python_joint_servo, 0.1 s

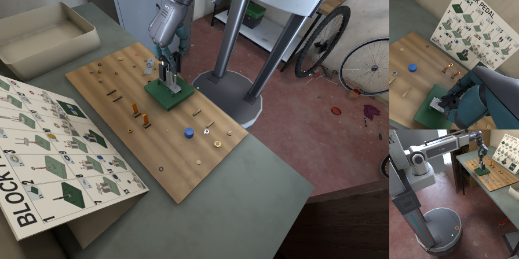R joints 3 91 81 -3 -69 13, 668 -20 989, -25 9 -97, 94 -24 -26, 20, tips 14 28 121, 24 62 123, 6 64 123, -8 29 64, -17 31 56. Torso joints 705. Base. Camera 1005 237 1325, -46 -21 -86, -57 82 11
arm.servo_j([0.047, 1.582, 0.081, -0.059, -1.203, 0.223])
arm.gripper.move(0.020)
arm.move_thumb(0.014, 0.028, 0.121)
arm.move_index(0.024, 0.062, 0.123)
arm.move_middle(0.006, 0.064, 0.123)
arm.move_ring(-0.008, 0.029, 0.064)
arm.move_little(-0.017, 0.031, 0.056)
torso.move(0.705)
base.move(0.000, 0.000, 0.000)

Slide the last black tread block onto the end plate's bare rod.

arm.servo_j([0.047, 1.578, 0.081, -0.059, -1.198, 0.222])
arm.gripper.move(0.005)
arm.move_thumb(0.015, 0.037, 0.119)
arm.move_index(0.023, 0.058, 0.122)
arm.move_middle(0.006, 0.059, 0.121)
arm.move_ring(-0.008, 0.029, 0.063)
arm.move_little(-0.016, 0.031, 0.057)
